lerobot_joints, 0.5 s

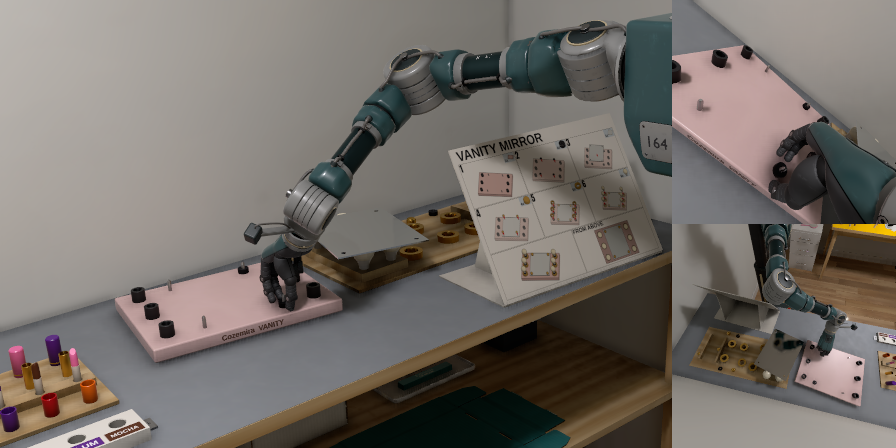R joints 61 77 -92 88 47 -75 121, 430 -557 43, 0 0 -100, -5 -100 0, 34, tips 15 21 124, 24 70 125, 6 70 125, -10 41 63, -22 40 57. Torso joints 750. Base. Camera 1158 714 677, -53 -78 -32, -81 58 -7
{"j1.pos": 61.5, "j2.pos": 76.7, "j3.pos": -92.3, "j4.pos": 88.1, "j5.pos": 46.7, "j6.pos": -75.1, "j7.pos": 120.9, "grip.pos": 36, "thumb_x.pos": 15.2, "thumb_y.pos": 20.9, "thumb_z.pos": 124.2, "index_x.pos": 24.0, "index_y.pos": 70.4, "index_z.pos": 125.4, "middle_x.pos": 6.2, "middle_y.pos": 70.4, "middle_z.pos": 125.3, "ring_x.pos": -9.8, "ring_y.pos": 40.8, "ring_z.pos": 63.0, "little_x.pos": -21.9, "little_y.pos": 39.7, "little_z.pos": 57.1, "t1.pos": 749.6, "forward.pos": 0.0, "left.pos": 0.0, "turn_left.pos": 0.0}

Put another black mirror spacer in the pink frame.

{"j1.pos": 63.8, "j2.pos": 80.5, "j3.pos": -90.0, "j4.pos": 92.7, "j5.pos": 47.7, "j6.pos": -78.9, "j7.pos": 118.4, "grip.pos": 33, "thumb_x.pos": 15.3, "thumb_y.pos": 23.7, "thumb_z.pos": 124.2, "index_x.pos": 23.0, "index_y.pos": 70.1, "index_z.pos": 125.4, "middle_x.pos": 6.2, "middle_y.pos": 70.5, "middle_z.pos": 124.4, "ring_x.pos": -9.8, "ring_y.pos": 40.5, "ring_z.pos": 66.5, "little_x.pos": -21.3, "little_y.pos": 39.4, "little_z.pos": 59.5, "t1.pos": 749.7, "forward.pos": 0.0, "left.pos": 0.0, "turn_left.pos": 0.0}
